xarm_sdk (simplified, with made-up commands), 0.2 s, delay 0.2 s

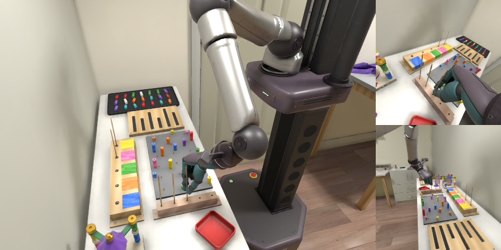R 492 281 80, 31 13 -94, 38 -92 0, 0, tips 15 39 125, 17 53 126, 7 44 68, -10 41 61, -22 41 55. Base. Camera 614 699 611, -23 -78 -59, -96 29 -1
arm.set_servo_cartesian([492.0, 280.8, 80.1, -179.9, -20.0, 22.6])
arm.set_gripper_position(0)
arm.move_thumb(15.0, 39.2, 124.9)
arm.move_index(16.8, 53.1, 126.1)
arm.move_middle(6.5, 43.7, 68.0)
arm.move_ring(-9.9, 40.7, 60.5)
arm.move_little(-21.8, 40.6, 54.8)
base.move(0.0, 0.0, 0.0)

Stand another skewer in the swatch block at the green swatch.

arm.set_servo_cartesian([499.9, 271.0, 109.8, -179.9, -20.0, 22.5])
arm.move_thumb(16.0, 45.8, 123.3)
arm.move_index(17.5, 48.3, 124.8)
arm.move_middle(6.5, 43.7, 67.9)
arm.move_ring(-10.0, 40.2, 61.2)
arm.move_little(-21.5, 40.6, 54.7)
base.move(-0.1, 0.0, 0.0)
